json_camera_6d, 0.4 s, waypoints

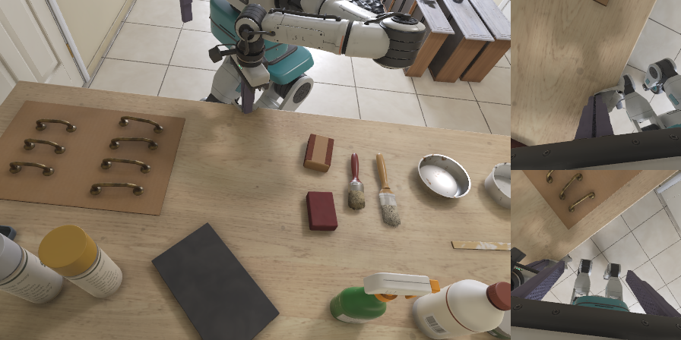R -203 -402 749, -8 55 83, -65 -66 38, 128. L -24 -178 892, -6 53 85, -44 -77 45, 3. Camera 666, 8 -55 -83
{"right": {"position": [-0.203, -0.402, 0.749], "rotation": [-0.755, 0.508, -0.414, -0.651, -0.660, 0.376], "gripper": 0.128}, "left": {"position": [-0.024, -0.178, 0.892], "rotation": [-0.894, 0.346, -0.284, -0.443, -0.774, 0.453], "gripper": 0.003}}

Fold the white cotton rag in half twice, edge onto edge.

{"right": {"position": [-0.203, -0.402, 0.749], "rotation": [-0.755, 0.508, -0.414, -0.651, -0.660, 0.375], "gripper": 0.128}, "left": {"position": [-0.030, -0.112, 0.848], "rotation": [-0.849, 0.401, -0.344, -0.523, -0.731, 0.439], "gripper": 0.003}}
